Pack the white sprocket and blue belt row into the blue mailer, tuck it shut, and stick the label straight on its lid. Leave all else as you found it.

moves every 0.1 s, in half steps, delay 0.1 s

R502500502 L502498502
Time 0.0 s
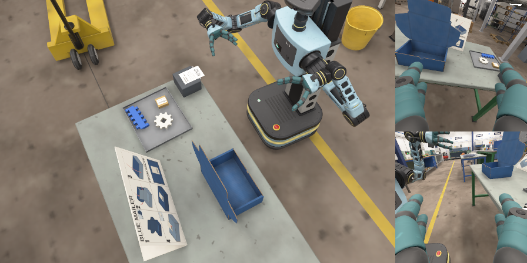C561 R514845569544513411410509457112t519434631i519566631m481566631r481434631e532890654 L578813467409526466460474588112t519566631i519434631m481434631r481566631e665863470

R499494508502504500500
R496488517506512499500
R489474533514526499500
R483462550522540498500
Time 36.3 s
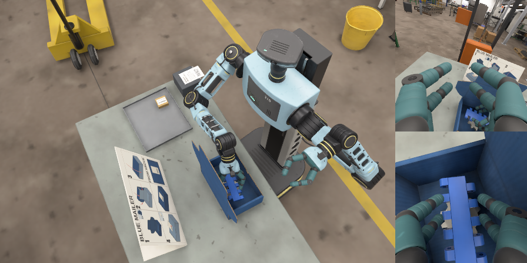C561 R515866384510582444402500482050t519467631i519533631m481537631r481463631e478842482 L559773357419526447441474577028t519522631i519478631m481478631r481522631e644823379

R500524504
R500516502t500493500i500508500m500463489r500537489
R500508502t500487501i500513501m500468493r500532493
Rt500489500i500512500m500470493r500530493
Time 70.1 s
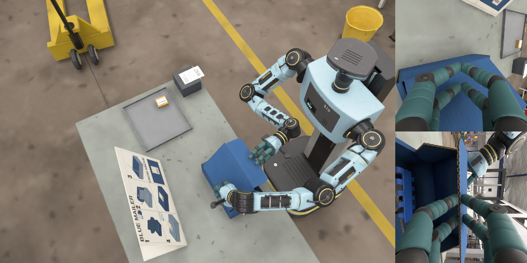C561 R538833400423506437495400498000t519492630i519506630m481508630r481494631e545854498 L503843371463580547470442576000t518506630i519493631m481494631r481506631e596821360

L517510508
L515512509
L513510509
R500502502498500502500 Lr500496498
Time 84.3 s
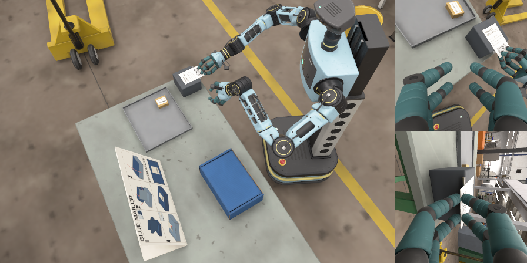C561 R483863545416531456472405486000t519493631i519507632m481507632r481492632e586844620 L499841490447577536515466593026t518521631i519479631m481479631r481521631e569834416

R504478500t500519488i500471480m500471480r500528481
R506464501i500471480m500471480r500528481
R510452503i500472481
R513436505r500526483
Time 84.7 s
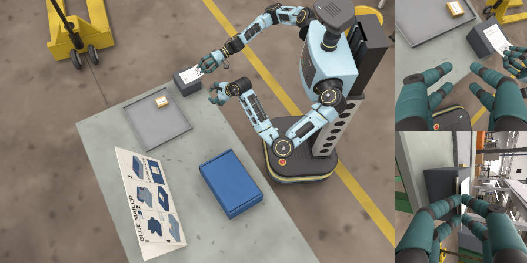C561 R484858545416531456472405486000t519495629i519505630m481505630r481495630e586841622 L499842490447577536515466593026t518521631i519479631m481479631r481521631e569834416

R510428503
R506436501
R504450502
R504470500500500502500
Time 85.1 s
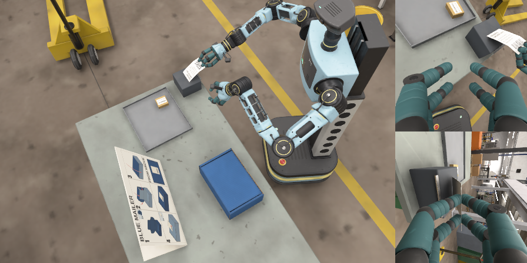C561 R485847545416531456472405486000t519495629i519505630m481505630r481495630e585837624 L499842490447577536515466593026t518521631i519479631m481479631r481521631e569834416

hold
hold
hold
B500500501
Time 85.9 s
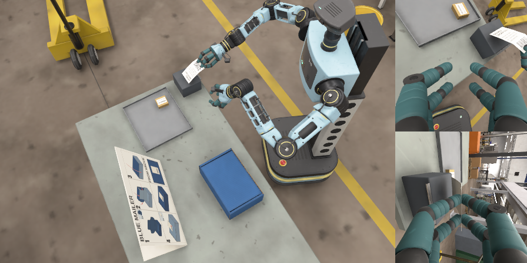C561 R482845536418531451474405484000t519495629i519505630m481505630r481495630e577836620 L500841482445577533509466594026t518521631i519479631m481479631r481521631e574834411

B506509560
B506510567
B506510571
B506510571
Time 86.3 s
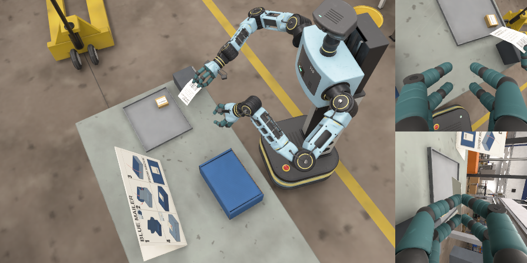C561 R478845505428531438477405480000t519495629i519505630m481505630r481495630e561836607 L505842455440577523493466594026t518521631i519479631m481479631r481521631e588834400

B506510567
B506508559
B505507548
B503505535
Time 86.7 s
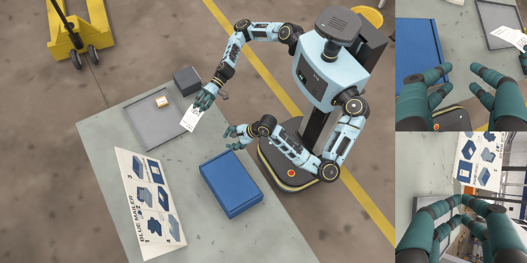C561 R481845468442531425481405476000t519495629i519505630m481505630r481495630e538836582 L517842424437577511474466590026t518521631i519479631m481479631r481521631e612834387

R502498504t500516491i500472480 B502503520
R502498504500500500500
hold
hold
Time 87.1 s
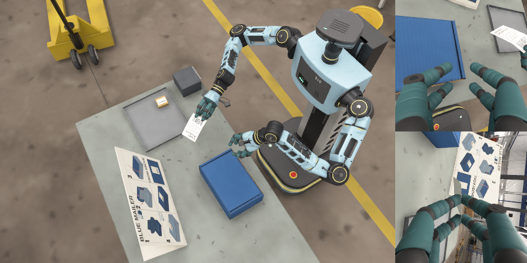C561 R482845462445531423482405475000t519495629i519505630m481505630r481495630e535836578 L520841420436577508471466589026t518521631i519479631m481479631r481521631e616834385

hold
hold
R512496483500502500500 L501498490498504500500
R525494463500506500500 L498498478496508500500
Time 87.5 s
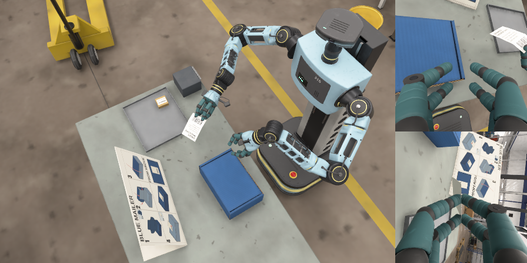C561 R482845462445531423482405475000t519495629i519505630m481505630r481495630e535836578 L520842420437577509471466590026t518521631i519479631m481479631r481521631e616834385

R542490436500510500500 L494498456492516501500
R554488414502514500500 L490500435488522501500
R561488402502518498500 L488498419486528501500
R560488398502520498500 L487498409484532502500
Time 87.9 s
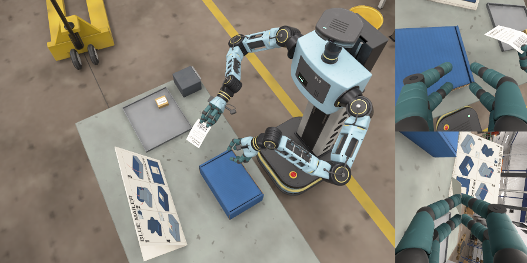C561 R489844451440532427480405475000t519495629i519505630m481505630r481495630e534843567 L518842411438577511481471594026t518521631i519479631m481479631r481521631e618833384

R562488395500522498500e502536357 L487498405482532502500
R562488395500524500500 L485498405480532502500
R562488395500524500500 L485496405480534502500
R562490397502522500500 L485496407482534500500
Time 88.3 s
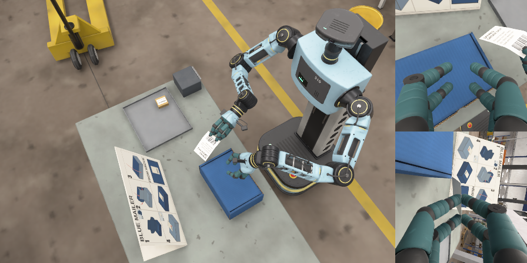C561 R501842430430533437475406478000t519495629i519505630m481505630r481495630e536851535 L515841392440579516504483598026t518521631i519479631m481479631r481521631e618828382

R562492397502522498500 L485496407482534500500
R562494397500522498500e543478365 L483496409480532502500
R562494397500520500500e550466373 L484496415482530502500
R559494402500518500500e555460384 L486498421482528502500
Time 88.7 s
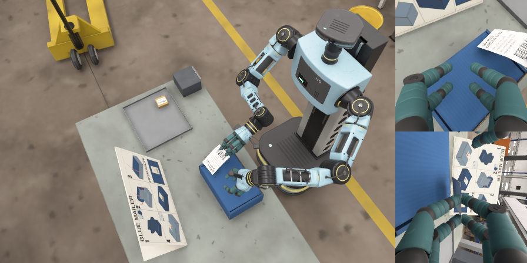C561 R510841413423534446472406481000t519495629i519505630m481505630r481495630e541850516 L513841377444580519522492597026t518521631i519479631m481479631r481521631e615824383

R550496419500514500500e553462406 L490498441486522501500
R539498442500510500500 L492498463490514501500
R523500468 L496496482494506501500
L498496496496502500500
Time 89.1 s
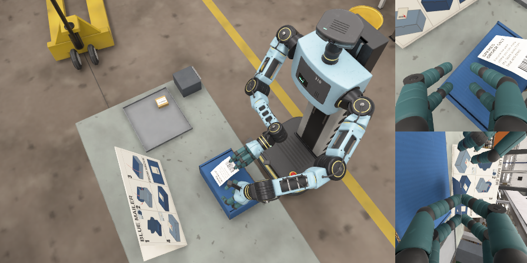C561 R519840399418534454471406483000t519495629i519505630m481505630r481495630e552843497 L511841366446582521535499594026t518521631i519479631m481479631r481521631e608817385

R502500500 L500498502
hold
hold
hold
Rt500516492m500472480r500525484
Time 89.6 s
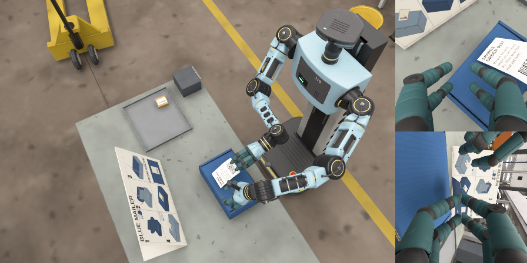C561 R519840398418534454471406483000t519495630i519505630m481505630r481495630e552843496 L511841366446582520535500594026t518521631i519479631m481479631r481521631e608817385

L502498504
R498498504
hold
L502498504
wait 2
R505508506502500496500 L499498508
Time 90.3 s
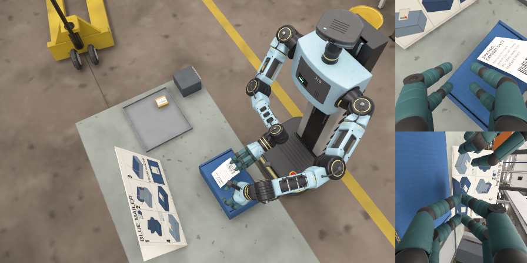C561 R519840398418534454471406483000t519495630i519505630m481505630r481495630e552843497 L511841366446582520535500594026t518521631i519479631m481479631r481521631e608818385

R507518507505500491500 L491502515
R511534509509500485500 L482506526
R511544509512500479500 L474510539
R513550509514500475500 L463516556
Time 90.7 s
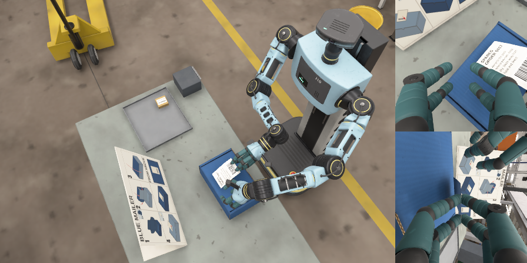C561 R520845399420540455465409480000t519495630i519505630m481505630r481495630e553844497 L509842368446582520535500594026t518521631i519479631m481479631r481521631e606818386

R511548509513500473500 L457522571
R509538507512500477500 L455528579498500500500
R507528505508500481500 L459532578
R504516504507500489500 L470536565496500502500
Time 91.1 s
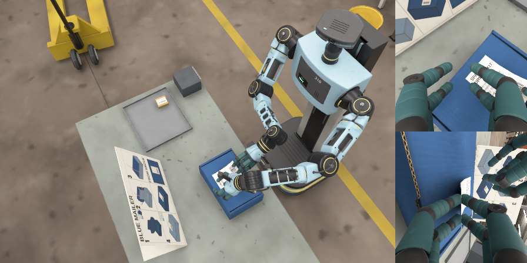C561 R522852400427554458453416473000t519495630i519505630m481505630r481495630e555845496 L502846378446582520535500594026t518521631i519479631m481479631r481521631e602820390

R502506504 L479538550496500502500
L491538531
Rt500512494i500477486m500478486r500520489 L498536516e500512504
R500496502t500504498i500492496m500492496r500507497 L501530506
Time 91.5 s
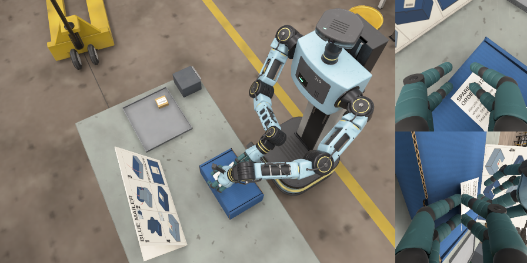C561 R522855400430559460449419471000t519495630i519505630m481505630r481495630e556844495 L497854388446582518535502594026t518521631i519479631m481479631r481521631e601824393

R498496502t500499500i500501500m500501500r500499500 L502526502
R496494500t500497500i500503500m500503500r500497500 L500526500
R496494500t500495500i500505500m500505500r500495500 Lr500502502
R494494499t500491500i500509500m500509500r500491500 L500526498r500503502
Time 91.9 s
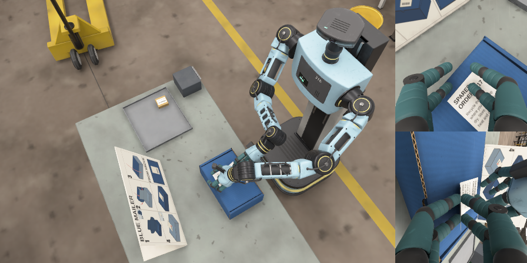C561 R522854400430559460449419471000t519493630i519507631m481507631r481493630e556844495 L497854389445581519535502594026t518521631i519479631m481478631r481519630e601824393

R494494499t500491500r500490500 Lm500502501r500503503
R492494499t500492500r500491500 Lr500504503
R494496499t500494501r500493501
Ri500499500m500499500r500498500
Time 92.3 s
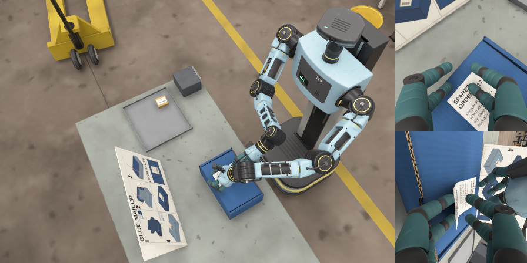C561 R522853400430559460449419471018t519482630i519515631m481515631r481482630e555843495 L497854389445581518535502594026t518521631i519479631m481478631r481519630e600824393

Rt500505499i500492498m500492498r500508498 Lm500503500r500505503
Rt500513496i500483493m500483493r500519493
Rt500518493i500477488m500477488r500526488 Lr500506503
R498498500t500511496i500485493m500486493r500517493
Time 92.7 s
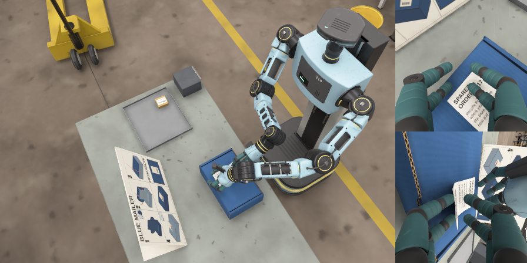C561 R521853400430559460449419471007t519486630i519509629m481508629r481487629e555843495 L497854389445582519535502594026t518521631i519479631m481478631r481519630e600824393

Rt500503499i500496498m500495498r500507497 Lm500503500
Rt499500500i500499500m500499500r500502500 Lr500506504
Rt500498500i500502500m500502500r500498500 Lr500507504
Rt500497500i500503500m500503500r500497500 L500528500
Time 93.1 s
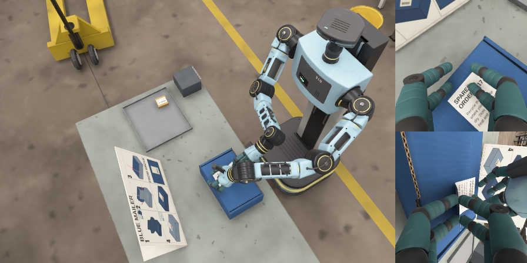C561 R521853400430559460449419471000t519490628i519504627m481504627r481490628e555843494 L497854389445582519535502594026t518521631i519479631m481478631r481520630e600824393

hold
Rt500499500 Lr500508503
Lm500504499r500509503
R502500502
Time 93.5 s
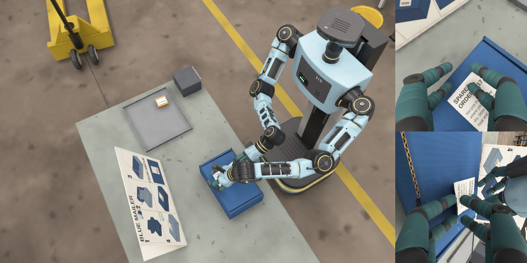C561 R521853400429559460449419471004t519486629i519506627m481507627r481487629e555843494 L497854389445582519535502594026t518521631i519479631m481478632r481519631e600824393

Lr500510504
R504500504 Lr500510504
R504498504 Lr500511504
R506498503r500502499
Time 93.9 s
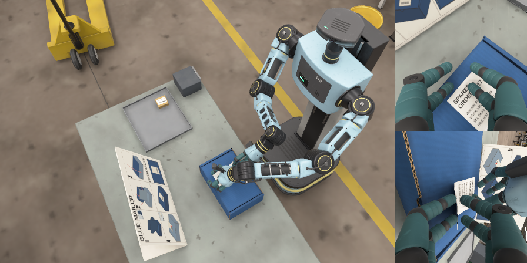C561 R522853400430559460449419471005t519485629i519506627m481507627r481486629e555843495 L497854389445582519535501594026t518521631i519479631m481481631r481519631e600824393

R506496503 Lr500512504
R506496503t500502499 L500528500496500500500m500500499
R509496505 Lm500499500r500513504
R509496505r500503498
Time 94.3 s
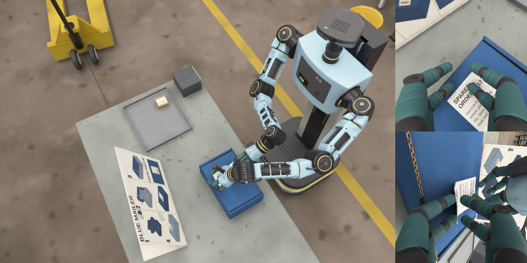C561 R522853400429559460449419471006t519485629i519506627m481507627r481486629e556844495 L497854389446582520535501594026t518521631i519479631m481481631r481519631e600824393

R511496505r500504498 Lm500498501r500514504
R511494505t500503498
R511494505 Lr500515504
R513494507t500501500r500506497
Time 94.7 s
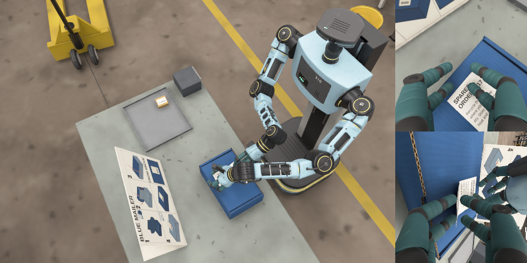C561 R523853401429559460449419471004t519487628i519506627m481507627r481485630e556844495 L497854389446582519535501594026t518521631i519479631m481480631r481519631e600824393

R513498509t500498502i500505502m500505502r500501500 Lm500498500r500516504
R517498510t500496503i500508503m500508503r500496502
R523496514t500496502i500509503m500508503r500494502e499508508 Lr500517504
R526494516t500497501i500507502m500507502r500495502e497506506 L500528498r500518504
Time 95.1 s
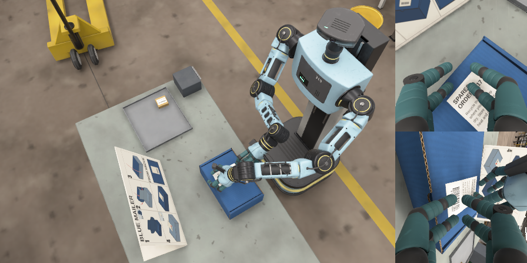C561 R526852403430559460449419471011t519485630i519511629m481512629r481487629e556845496 L497854389445581519535501594026t518521631i519479631m481479631r481518631e600824393

R521496512i500505502
R513498507m500503501r500498501 Lm500501500r500519504
Rt500499501
Lr500520504
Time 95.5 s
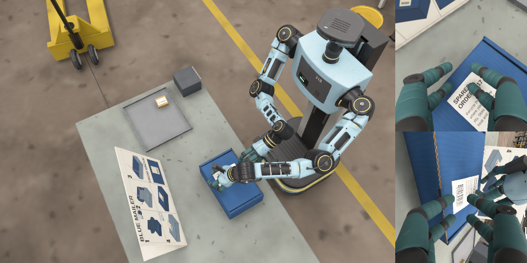C561 R530851405430559460449419471018t519483630i519517631m481517630r481483630e556846497 L497854389445581519535501594026t518521631i519479631m481479631r481519631e600824393

hold
Lr500520504
hold
Lr500521504
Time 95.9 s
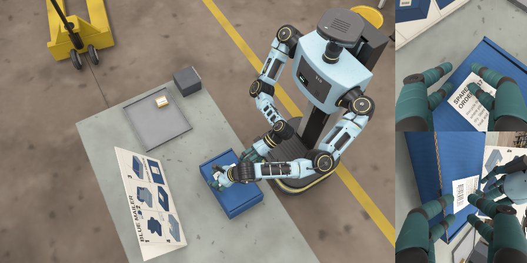C561 R530851405430559460449419471020t519482631i519517631m481518631r481483631e556846497 L497854389445581519535501594026t518521631i519479631m481479631r481519631e600824393

R498502498
Lr500522504
hold
R498500498
Lr500523504
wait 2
R497498514500498498500t500491499i500510500m500510500r500490500 L500514500
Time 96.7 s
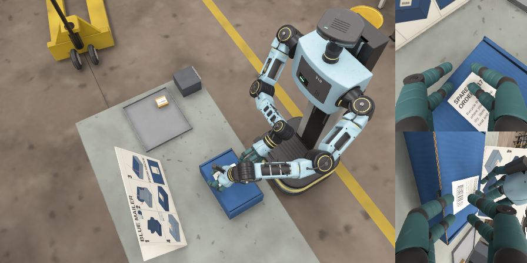C561 R530851404430559460449419471020t519482631i519517631m481518631r481483631e556846496 L497854388445581519535501594026t518521631i519479631m481479631r481520631e600824393

R495492533500496498500 L500500500r500524504
R490484561502494498500t500493500i500508500m500508500 L504490504498494500500
R483476588502492498500 L511484511500484500500r500522502
R479470609504490496500 L522486518500470500500r500513500
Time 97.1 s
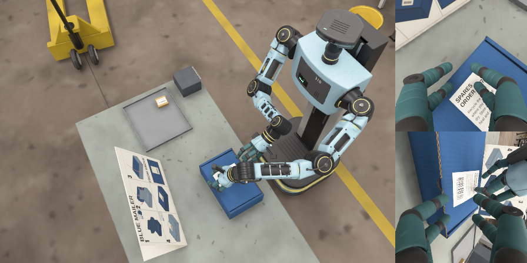C561 R528849413432560458449420468038t519473631i519527631m481527631r481473631e552850503 L497853388445582517531501595026t518521631i519479631m481479631r481538635e601824392

R477468617504490496500 L530492519502458500500r500492499
R477468615506490495500e463520578 L532510517502460500500r500482498
R478472607504490496500e467514576 L530524515502466500500m500499500r500482497
R482478586504492496500 L536524521502472500500r500488497
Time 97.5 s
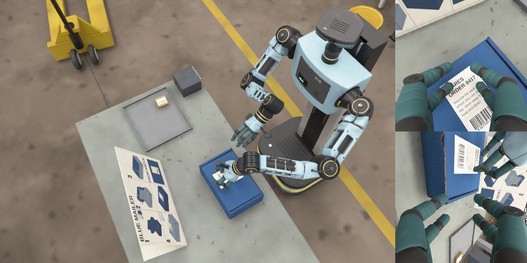C561 R524843433437563454449422463038t519473631i519527631m481527631r481473631e545855517 L502853391443582504508500600026t518521631i519479631m481479631r481527633e608828388

R488484561504494498500 L547514528500472500500
R493492535 L559510530500472500500r500497499
L561510530502472500500r500498500e538514482
L555510529502474498500m500501501
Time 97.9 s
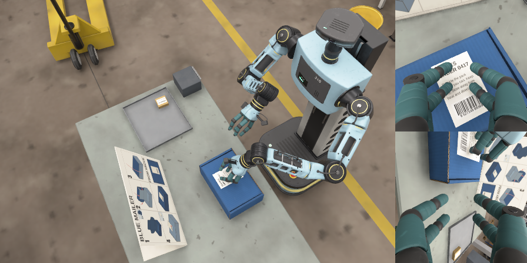C561 R522841441439564453449423461038t519473631i519527631m481527631r481473631e543855523 L510854395442581495492501600025t518521631i519479631m481478631r481521631e613831386

L542510522502478498500t500495500i500505500m500504501r500495501
L515508509502486496500
L485508491t500494500i500506500m500505500r500495500
L458508478t500494500i500506500m500506500r500494500
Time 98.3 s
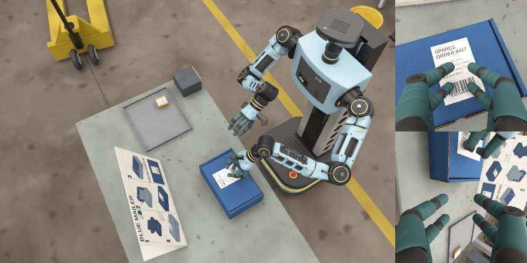C561 R523841441439564453449423461038t519473631i519527631m481527631r481473631e543855523 L515854398443582488480500598016t518516631i519484631m481481631r481517631e616832385

L441506470t500495500i500505500m500505500r500494500
L434506466t500496500i500505500m500504500r500495500
L436504464t500507500i500494500m500494501r500506500
L447496469t500512500i500489500m500488501r500513500
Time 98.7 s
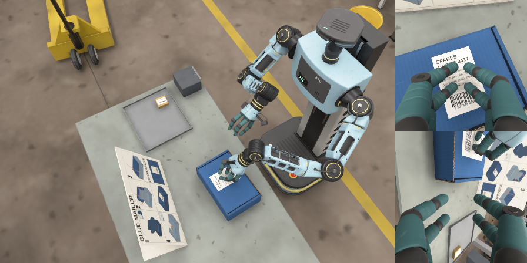C561 R522841441439564453449423461038t519473631i519527631m481527631r481473631e543855523 L506854393444582489480500598006t518511631i519489631m481487631r481513631e610831387

L459484474m500486501r500514500
L482464478m500486501r500512500
L506448479498502502500m500495500r500503500
L541436468498504502500m500501500r500498500e531476469
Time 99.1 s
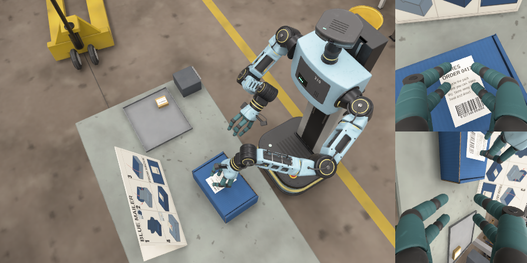C561 R522841441439564453449423461038t519473631i519527631m481527631r481473631e543855523 L500850387444582489480500598029t518523631i519478631m481473631r481527631e604826390

L568434455500508502500
L585430443500510500500m500503500
L591428441500510500500
L592426439500510500500
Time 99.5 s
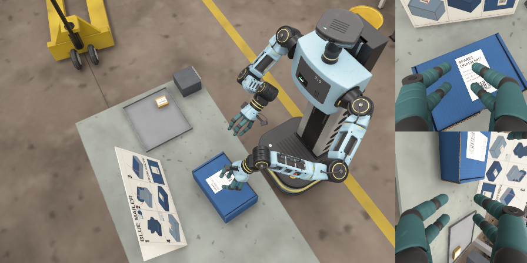C561 R522841441439564453449423461038t519473631i519527631m481527631r481473631e543855523 L512839380443582491484500599030t518523631i519477631m481476631r481524631e612824384

L589430441500508498500
L574442453502508498500
L555456466
L530474483
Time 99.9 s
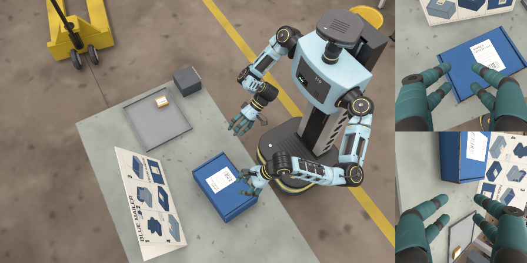C561 R522841441439564453449423461038t519473631i519527631m481527631r481473631e543855523 L526828370442582494489500599030t518523631i519477631m481477631r481523631e624820378

hold
hold
hold
hold
hold
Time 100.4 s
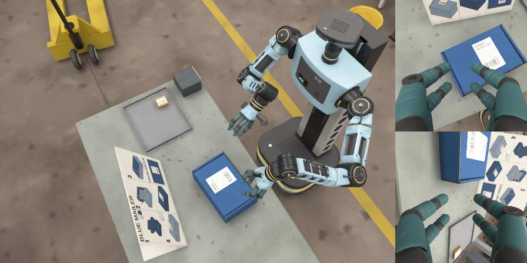C561 R522841441439564453449423461038t519473631i519527631m481527631r481473631e543855523 L529825368443582495490499599030t518523631i519477631m481477631r481523631e626819377

hold
R503498506
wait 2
L502498502
hold
R502498502
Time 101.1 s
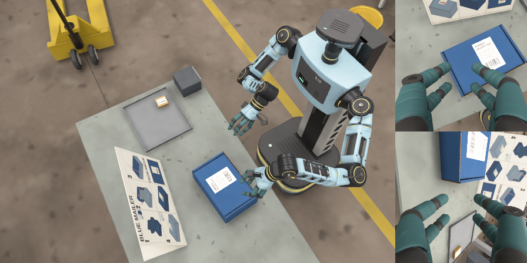C561 R522841441439564453449423461038t519473631i519527631m481527631r481473631e543855523 L529825368443582495490499599030t518523631i519477631m481477631r481523631e626819377

hold
hold
hold
hold
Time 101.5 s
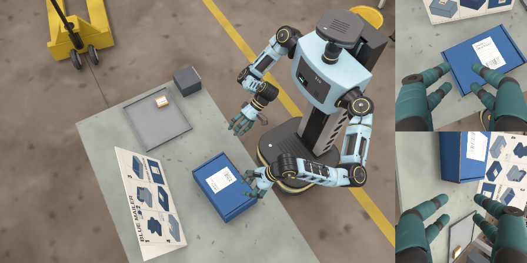C561 R523841441439564453449423461038t519473631i519527631m481527631r481473631e543855523 L529825368443582495490499599030t518523631i519477631m481477631r481523631e626819377

hold
hold
hold
